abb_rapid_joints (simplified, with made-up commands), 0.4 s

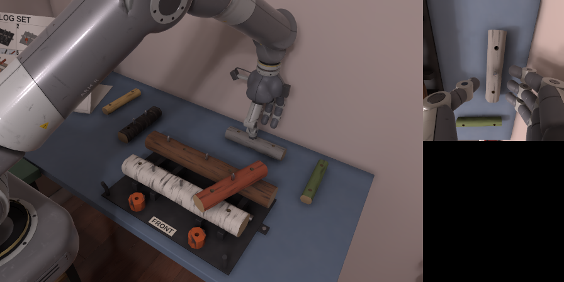R joints 29 47 20 75 -35 70 -26, 700 -194 93, 3 1 -100, 100 -1 3, 52, tips 0 -39 176, 30 37 178, 0 37 178, -30 37 178. Torso joints 725. Base. Camera -12 -451 640, 67 39 -64, 53 -85 3
MoveAbsJ [29.4,46.7,20.0,75.3,-35.1,69.5,-26.0], v10, fine, tool0;
g_MoveTo 52.4;
Set_thumb [0.0,-38.9,175.5];
Set_index [30.3,36.9,177.8];
Set_middle [0.0,36.8,177.8];
Set_ring [-30.3,37.0,178.3];
Set_torso [724.6];
Set_base [0.0,0.0,0.0];

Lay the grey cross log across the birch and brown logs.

MoveAbsJ [29.6,46.7,20.0,76.0,-34.6,67.8,-24.8], v10, fine, tool0;
g_MoveTo 52.7;
Set_thumb [0.0,-38.7,175.5];
Set_middle [0.0,36.6,177.8];
Set_ring [-30.3,37.4,178.2];
